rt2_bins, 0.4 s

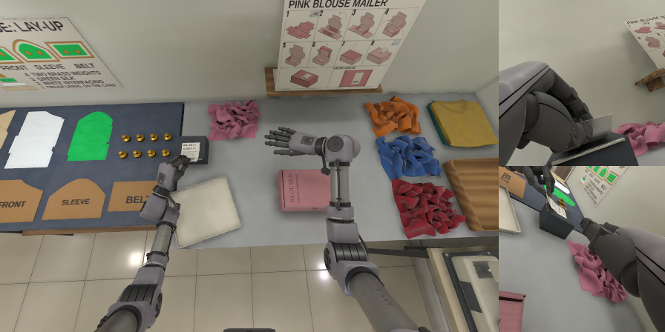R 544 -149 942, 12 27 -96, 39 87 29, 29, tips 56 104 74, 30 143 97, 5 153 102, -20 145 98, -44 122 85. L 527 251 907, 74 -49 -46, -53 0 -85, 0, tips 15 -43 123, 21 -53 125, 5 -52 124, -12 -42 56, -28 -39 51. Base. Head 0 69. Camera 216 0 1654, 36 0 -93, 0 -100 0

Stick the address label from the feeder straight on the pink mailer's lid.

0 128 128 128 128 128 128 178 128 128 128 128 128 128 128 128 128 128 128 128 128 128 128 126 129 150 128 128 128 255 128 130 129 128 127 129 128 128 129 128 128 128 128 128 128 128 128 128 128 128
